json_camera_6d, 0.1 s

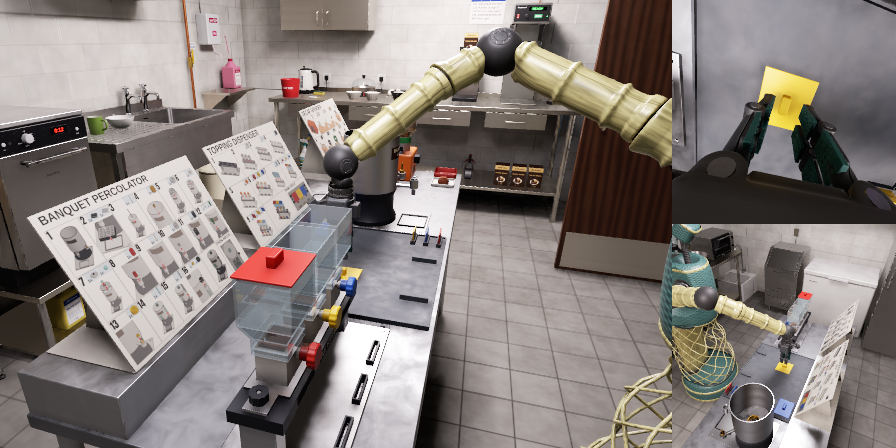R 12 64 1205, 0 93 37, 29 -36 89, 34. Base. Camera 614, 0 -93 -38
{"arm": {"position": [0.012, 0.064, 1.205], "rotation": [-0.956, -0.109, 0.272, 0.293, -0.358, 0.886], "gripper": 0.034}, "base": [0.000, 0.000, 0.000]}

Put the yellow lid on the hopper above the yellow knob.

{"arm": {"position": [0.012, 0.076, 1.210], "rotation": [-0.956, -0.112, 0.269, 0.292, -0.358, 0.887], "gripper": 0.034}, "base": [0.000, 0.000, 0.000]}
